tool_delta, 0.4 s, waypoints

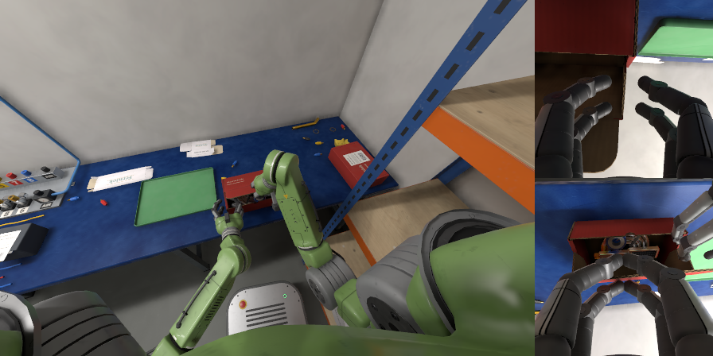R -17 565 355, -21 92 33, -95 -10 -31, 0, tips 18 -7 146, 18 5 147, -18 6 146, -18 -6 146. L -160 637 336, -26 35 90, -96 1 -28, 29, tips 18 23 146, 18 -22 147, -18 -23 147, -18 23 147. Base. Head -10 54. Camera 761, 0 81 59, 100 0 0

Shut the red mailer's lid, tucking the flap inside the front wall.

R500500500t500503498i500496498m500496498r500505498 L497498462500527502501t500500500i500500500m500500500r500500500 B500500500
